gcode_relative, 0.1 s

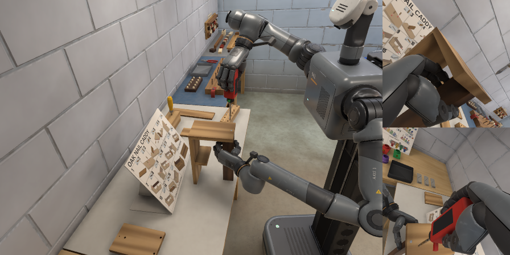R 450 14 477, 7 6 -100, 71 70 9, 33, tips 3 23 121, 26 70 124, 6 76 126, -15 75 121. L 473 29 226, -18 -98 0, -98 18 1, 41, tips 17 -19 123, 26 -76 125, 6 -77 125, -15 -78 121. Base. Camera 561 871 892, 6 -82 -57, -100 -2 -8

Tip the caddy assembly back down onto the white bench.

T1 G91 G1 X1.7 Y-19.7 Z-5.9 A0.0 B0.0 C-3.7 S18.9
T2 G91 G1 X0.0 Y0.0 Z0.0 A0.0 B0.0 C0.0 S26.3
